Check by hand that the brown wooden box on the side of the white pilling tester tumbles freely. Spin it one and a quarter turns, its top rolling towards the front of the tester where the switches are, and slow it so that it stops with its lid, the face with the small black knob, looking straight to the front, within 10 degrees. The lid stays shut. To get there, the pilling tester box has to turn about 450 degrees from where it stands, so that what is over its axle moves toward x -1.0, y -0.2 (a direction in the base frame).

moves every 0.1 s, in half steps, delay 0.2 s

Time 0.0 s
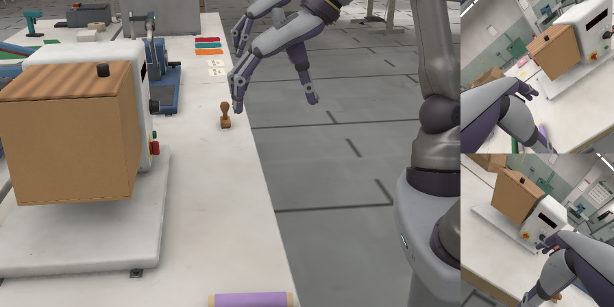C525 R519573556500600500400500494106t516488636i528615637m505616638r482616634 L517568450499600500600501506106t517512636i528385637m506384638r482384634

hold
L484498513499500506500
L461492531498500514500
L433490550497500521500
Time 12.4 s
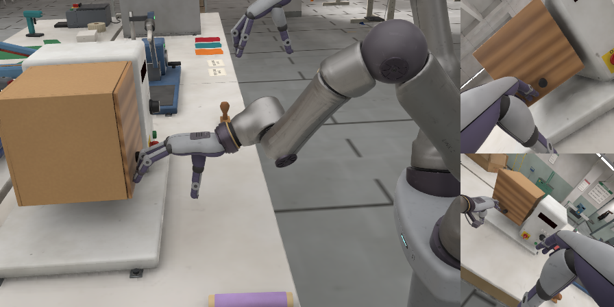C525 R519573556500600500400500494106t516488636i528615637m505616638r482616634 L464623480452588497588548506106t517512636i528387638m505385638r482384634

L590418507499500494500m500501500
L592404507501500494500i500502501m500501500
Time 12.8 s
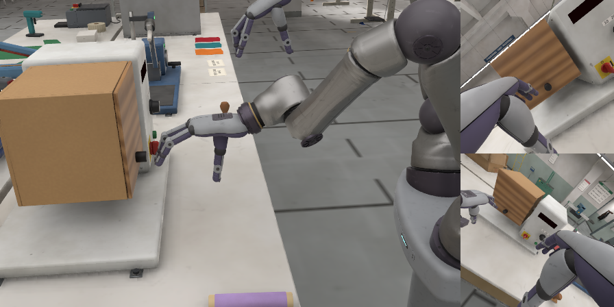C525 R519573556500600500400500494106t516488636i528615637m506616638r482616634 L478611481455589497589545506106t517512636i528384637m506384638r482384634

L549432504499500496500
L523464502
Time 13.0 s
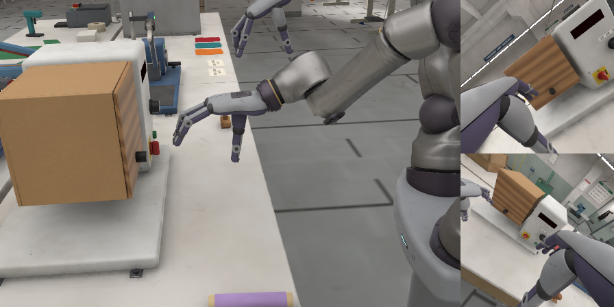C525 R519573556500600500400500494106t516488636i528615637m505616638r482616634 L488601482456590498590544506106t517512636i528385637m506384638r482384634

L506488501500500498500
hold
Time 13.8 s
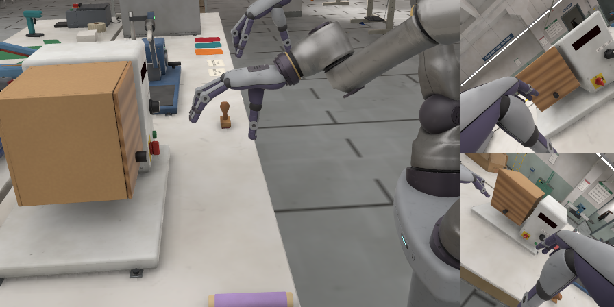C525 R519573556500600500400500494106t516488636i528615637m506616638r482616634 L495591482458591497590542506106t517512636i528385637m505384638r482384634

hold
hold
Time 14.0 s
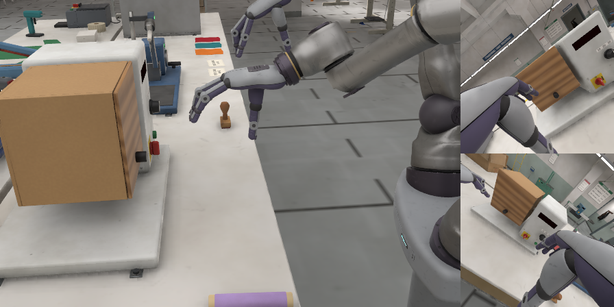C525 R519573556500600500400500494106t516488636i528615637m506616638r482616634 L495591482458591497590542506106t517512636i528385637m505384638r482384634

hold
hold
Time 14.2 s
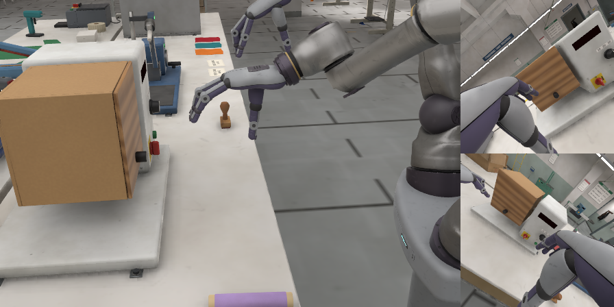C525 R519573556500600500400500494106t516488636i528615637m506616638r482616634 L495591482458591497590542506106t517512636i528385637m506384638r482384634

done
